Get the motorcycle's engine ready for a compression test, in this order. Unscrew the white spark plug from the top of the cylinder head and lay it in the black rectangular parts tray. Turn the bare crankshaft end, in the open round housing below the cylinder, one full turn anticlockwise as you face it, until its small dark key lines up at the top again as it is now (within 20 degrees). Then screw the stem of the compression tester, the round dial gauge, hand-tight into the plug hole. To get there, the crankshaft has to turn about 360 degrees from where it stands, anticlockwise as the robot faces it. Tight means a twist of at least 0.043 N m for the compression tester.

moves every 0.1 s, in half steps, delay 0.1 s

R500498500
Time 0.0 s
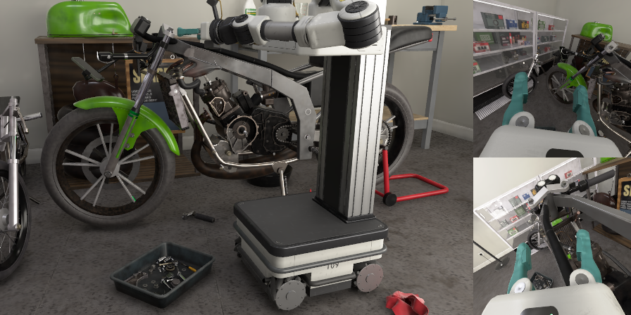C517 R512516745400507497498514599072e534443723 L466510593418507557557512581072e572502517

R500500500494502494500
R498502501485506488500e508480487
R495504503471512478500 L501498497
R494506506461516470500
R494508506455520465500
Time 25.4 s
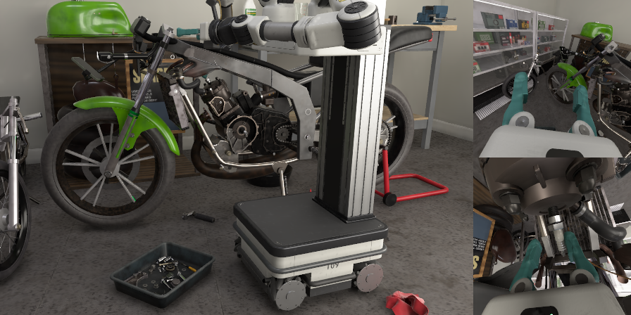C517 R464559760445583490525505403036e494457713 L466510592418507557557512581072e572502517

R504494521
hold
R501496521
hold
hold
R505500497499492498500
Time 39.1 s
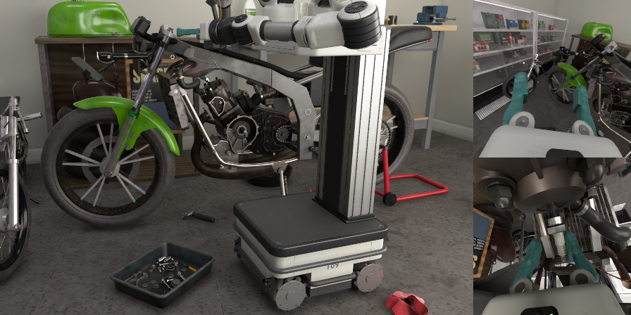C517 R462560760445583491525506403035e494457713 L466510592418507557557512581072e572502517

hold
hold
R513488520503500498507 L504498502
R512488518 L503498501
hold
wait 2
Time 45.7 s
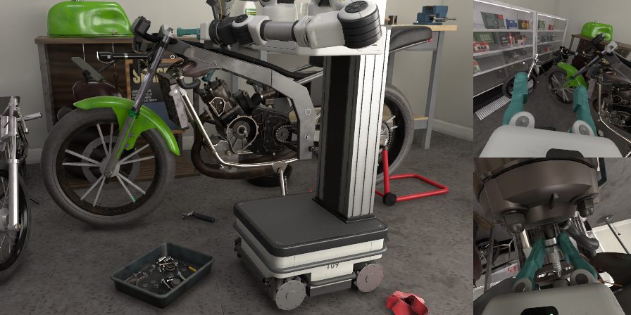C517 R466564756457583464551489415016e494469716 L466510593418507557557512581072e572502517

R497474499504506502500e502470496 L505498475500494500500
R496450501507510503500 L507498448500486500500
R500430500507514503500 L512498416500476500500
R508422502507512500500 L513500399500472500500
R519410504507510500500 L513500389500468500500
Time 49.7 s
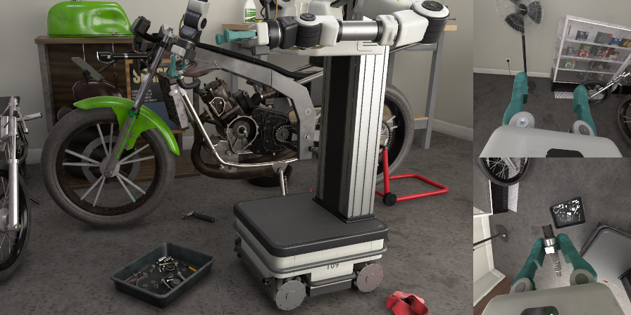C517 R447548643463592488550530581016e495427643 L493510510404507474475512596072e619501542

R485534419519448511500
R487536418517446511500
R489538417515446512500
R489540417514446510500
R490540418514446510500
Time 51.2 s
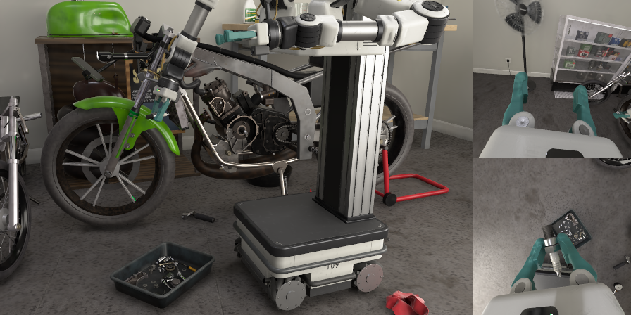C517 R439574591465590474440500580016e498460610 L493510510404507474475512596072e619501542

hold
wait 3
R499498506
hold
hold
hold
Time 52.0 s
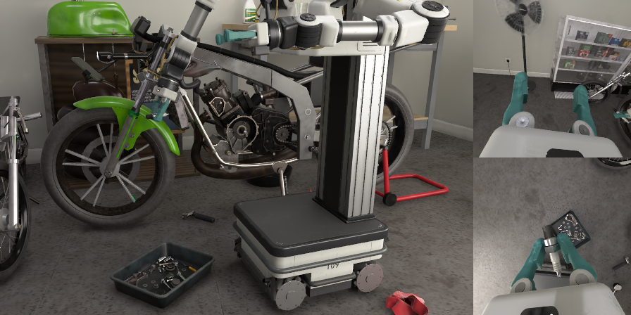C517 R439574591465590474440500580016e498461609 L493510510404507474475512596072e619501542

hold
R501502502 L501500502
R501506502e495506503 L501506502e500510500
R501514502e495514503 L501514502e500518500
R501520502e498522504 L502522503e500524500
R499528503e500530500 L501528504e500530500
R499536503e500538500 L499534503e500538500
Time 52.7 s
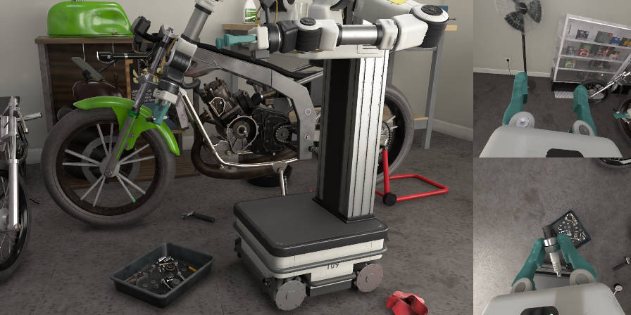C517 R439577591465590474440500580016e498463610 L493513510404507474475512596072e619504542

R501542502e500544500 L501542502e500544500
R501548502e500550500 L501548502e500548500
R501554502e501556497 L501554502e499554503
R501554502e501556497 L501554502e498554504
R500548500e501550497 L501548502e499550503
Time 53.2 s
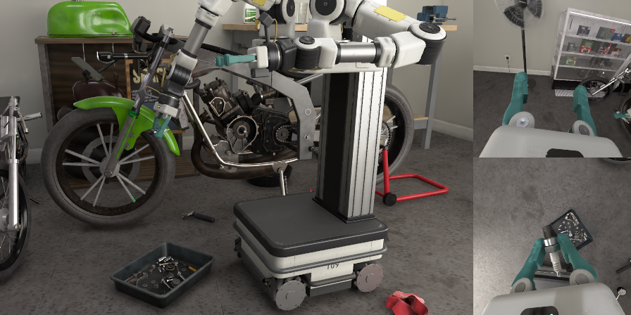C517 R439588592465590474440500580016e498475610 L493524510404507474475512596072e618515542

R500542500e500544500 L502542503e500544500
R501542502e500544500 L501540504e501544497
R501546502e500548500 L499546503e499548498
R501546502e500548500 L499546503e499548498
R501548502e500550500 L501548502e500550500
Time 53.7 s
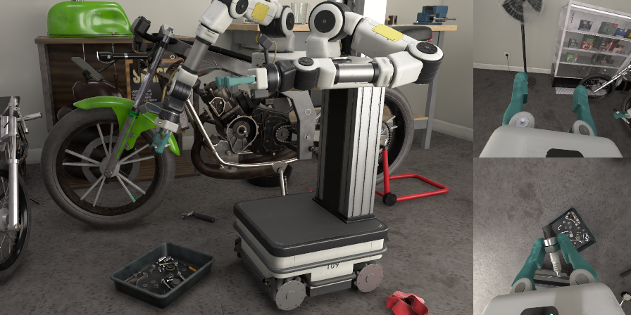C517 R439600591465590474440500580016e498486609 L493535510404507474475512596072e618526542

R501546502e500550500 L501546502e500548500
R501544502e500546500 L501544502e500546500
R500542500e500544500 L501542502e500544500
R501540502e500544500 L501540502e500544500
R499542503e500544500 L501542502e500544500
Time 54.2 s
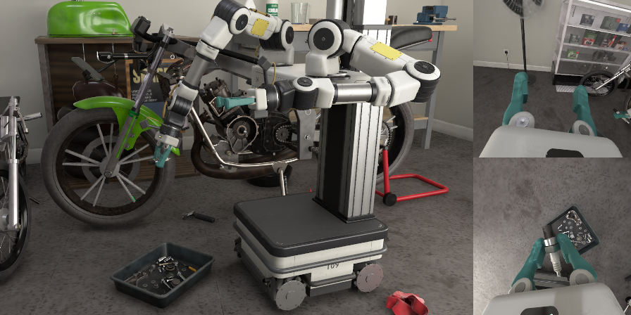C517 R439611591465590474440500580016e498498609 L493547510404507474475512596072e618538542

R501542502e500544500 L501542502e500544500
R500542500e498544501 L501542502e500544500
R500542500e500544500 L501542502e500544500
R501542502e500544500 L501542502e499544498
R501542502e500544500 L499542503e499544498
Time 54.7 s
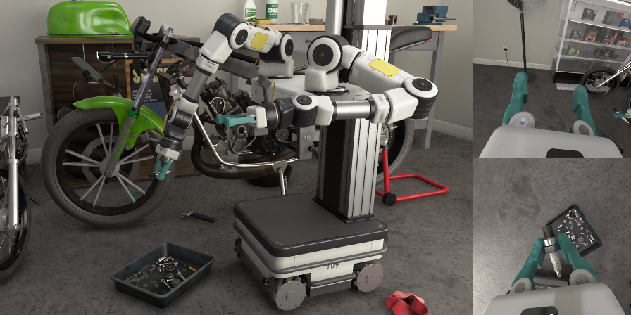C517 R439622591465590474440500580016e498509609 L493558510404507474475512596072e618549542

R501542502e500544500 L499540503e499544498
R500542500e500544500 L501540502e500544500
R501542502e500544500 L501542502e500544500
R501540502e500544500 L501542502e500544500
R501544502e500546500 L501544502e500546500
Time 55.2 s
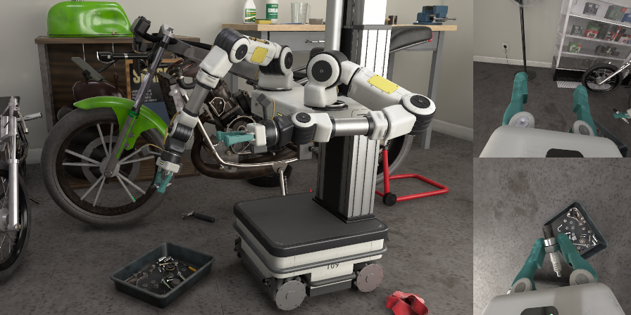C517 R439633591465590474440500580016e498519609 L493569510404507474475512596072e618559542

R500544500e500546500 L501544502e500546500
R500546500e500548500 L501546502e500546500
R498542501e500544500 L501542502e499544498
R501544502e500546500 L501542502e499544498
R501544502e500544500 L501542502e499546498
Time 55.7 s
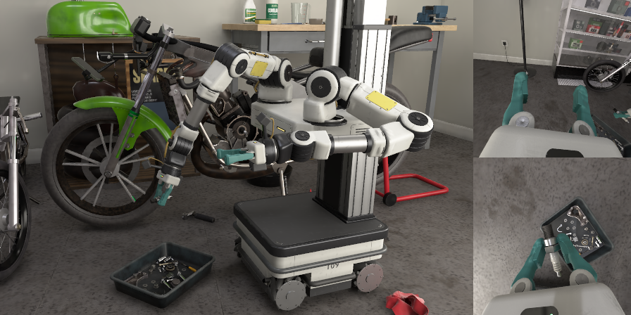C517 R439644591465590474440500580016e498531609 L493580510404507474475512596072e618571542

R501546502e500548500 L501546502e500548500
R500544500e500546500 L501544502e500548500
R500544500e500546500 L501546502e500548500
R500546500e500548500 L501546502e500548500
R501548502e500550500 L500548500e499548498
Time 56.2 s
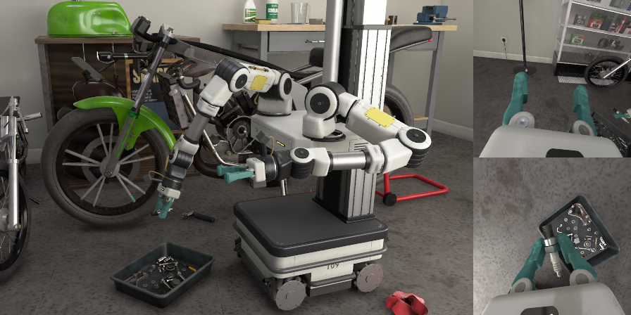C517 R439655591465590474440500580016e498542609 L493591510404507474475512596072e619582542

R501546502e500548500 L498546501e499548498
R501544502e500546500 L499544503e499546498
R500542500e500544500 L501542502e500546500
R500542500e498544501 L501540502e502544499
R500536500e499538503 L500534500e501540497
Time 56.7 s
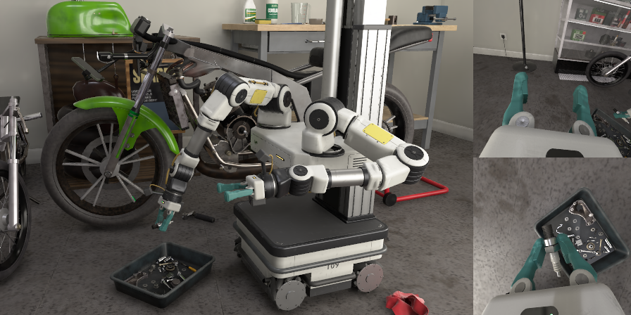C517 R439667592465590474440500580016e498553609 L493603510404507474475512596072e618593542

R500528500e499530503 L501528502e502532496
R501518502e501522502 L501520502e501522497
R501512502e500516500 L501512502
hold
R500502500
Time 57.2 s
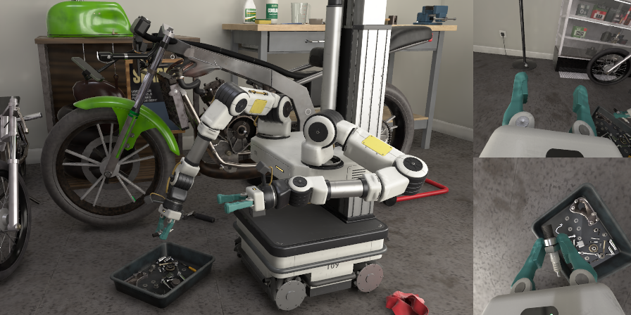C517 R439673592465590474440500580016e498560610 L493609510404507474475512596072e619600541

hold
hold
R500504500 L500504500
R500514500e498516501 L500516500e500518500
R501532502e498534501 L501532502e500536500
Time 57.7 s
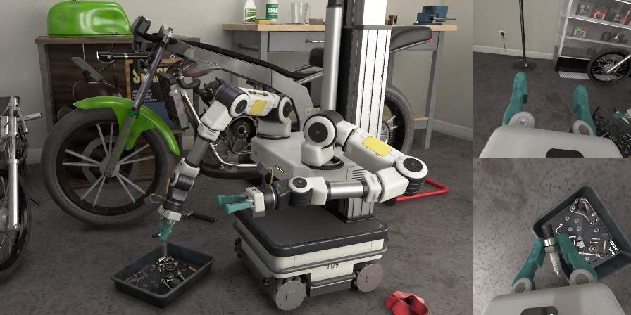C517 R439674591465590474440500580016e498561610 L493610510404507474475512596072e619601542

R501548502e500550500 L501546502e501550502
R498556501e501558497 L501554502e499556503
R498558501e501560497 L500558500e498558504
R500552500e499554498 L500554500e499554503
R500540500e500542500 L501542502e500544500
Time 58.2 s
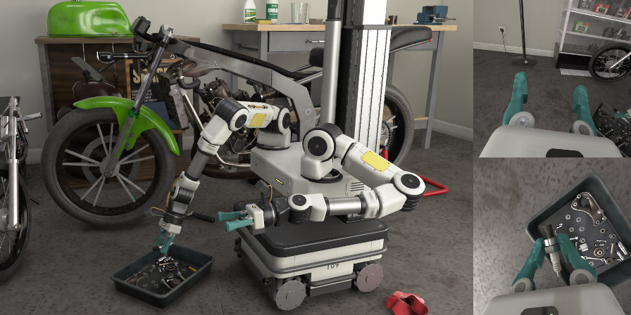C517 R439687592465590474440500580016e498572610 L493623510404507474475512596072e618612542

R500526500e501528504 L501526502e501532494
Re499514503 Le501514494
hold
hold
hold
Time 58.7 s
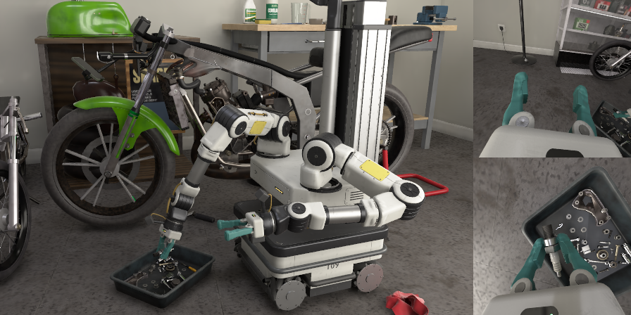C517 R439691592465590474440500580016e498578610 L493627510404507474475512596072e619618541

hold
R498520497
R494544494
R487568492
R485578488
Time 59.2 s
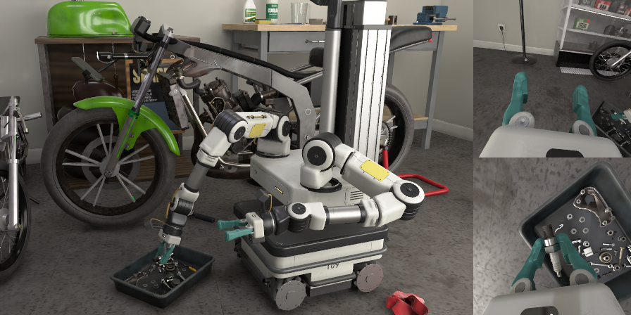C517 R437699591465590474440500580016e496585610 L493627510404507474475512596072e619618542

R484580487
R488572489
R492558491497500499500
R495544496
R496534498
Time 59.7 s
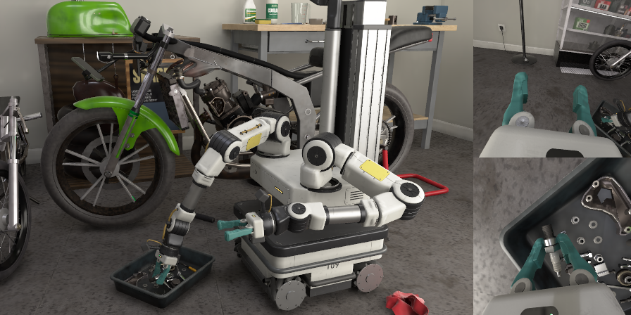C517 R435714588465590474440500580016e492600612 L493627510404507474475512596072e619618542

R499532498
R501534497
R500534500
R498532501
R500526500
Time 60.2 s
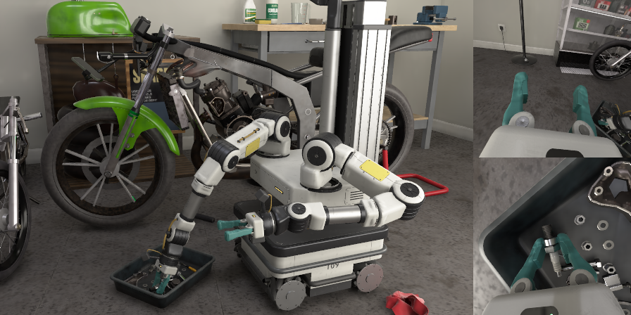C517 R435723588465590474440500580016e491609615 L493627510404507474475512596072e619618542

R500516500
hold
hold
R500498500
hold
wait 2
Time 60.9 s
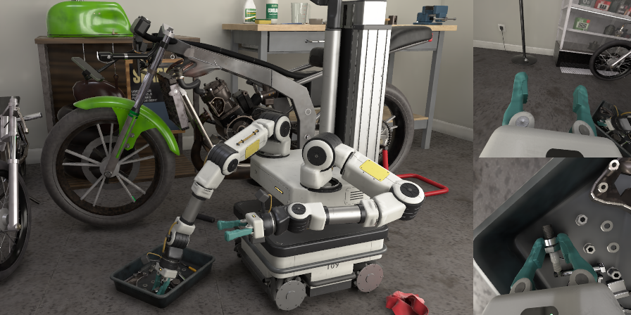C517 R434726588465590474440500580016e491612616 L493627510404507474475512596072e619619542

R500500500500500500518
hold
hold
hold
R500498500
hold
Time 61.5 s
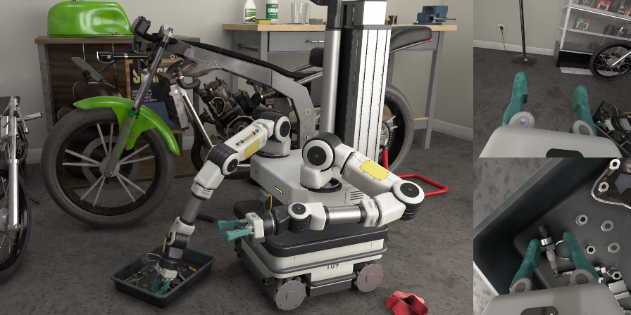C517 R434726588465590474440500580034e491612616 L493627510404507474475512596072e619618542

R500496500
R501482502
R501460502
R503442501
R503434501
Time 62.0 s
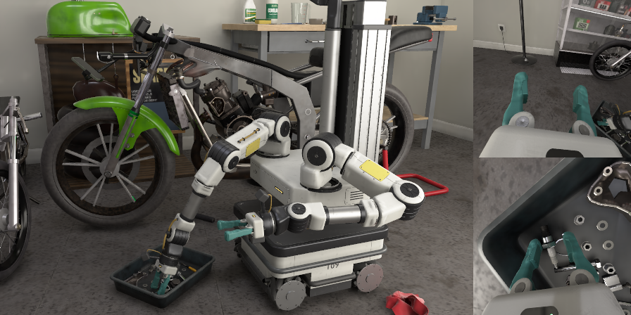C517 R434721588465590474440500580034e491609614 L493627510404507474475512596072e619618542

R504428502
R506422506
R513408508
R515396512
R518390512
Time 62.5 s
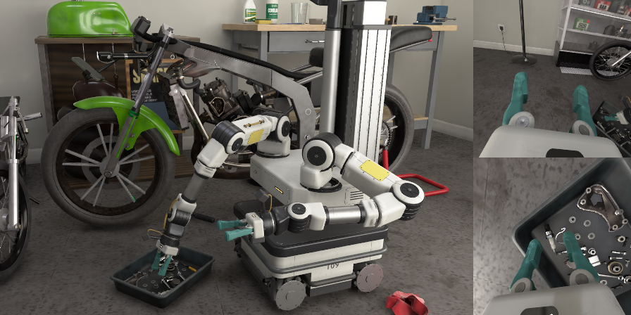C517 R436702590465590473440500580034e495591610 L493627510404507474475512596072e619619542

R518394512
R515412512
R511436510
R508464505
R504484502
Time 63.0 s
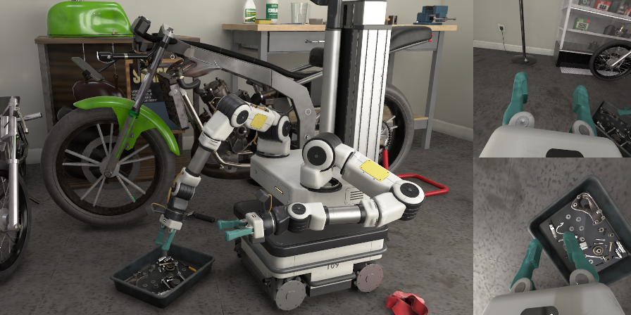C517 R440681592465590473440500580034e499570612 L493627510404507474475512596072e619619542

hold
hold
R500498500
R500496500 L501496502
R500490500e497490502 L501490502e500492500
R500480500e497480502 L501478502e500480500
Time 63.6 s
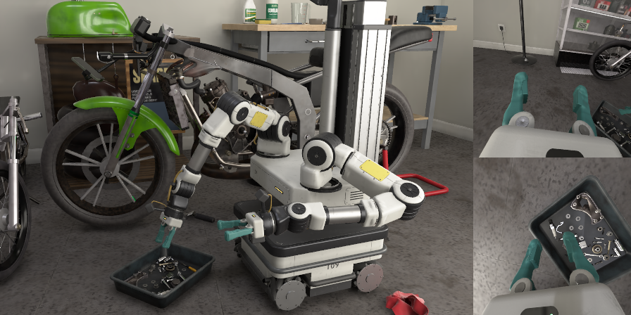C517 R440680592465590474440500580034e499568613 L493627510404507474475512596072e619618542

R500466500e498468501 L498466501e500468500
R500456500e500456500 L498456501e499458498
R500444500e501446502 L500446500e499450498
R500440500e501442504 L501440502e502444499
R500442500e501444504 L501440502e502446499
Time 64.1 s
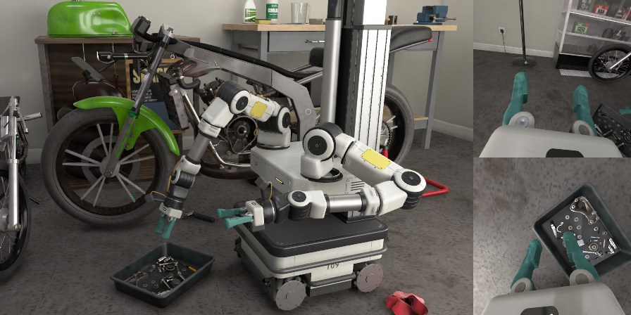C517 R440670592465590474440500580034e499559614 L493618510404507474475512596072e618610541

R501448502e499448503 L501446502e502450499
R501452502e501452502 L501450502e500452500
R501456502e500456500 L501454502e500456500
R500452500e500454500 L501452502e500456500
R500456500e500456500 L500454500e500458500
